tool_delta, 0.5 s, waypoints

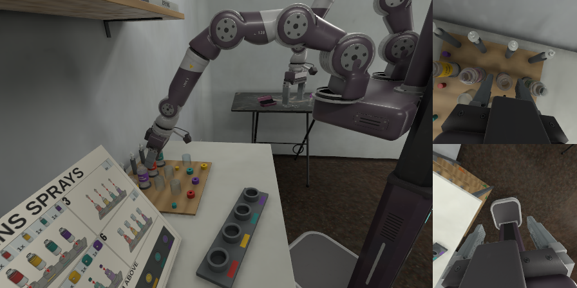R 336 266 975, 0 100 0, 80 0 60, 94. L -243 395 685, -43 90 6, 12 0 99, 50. Base. Camera 1284, -1 44 90, 100 3 0

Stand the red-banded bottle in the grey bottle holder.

R500500500500500500500 L500500500500500500478 B500500500
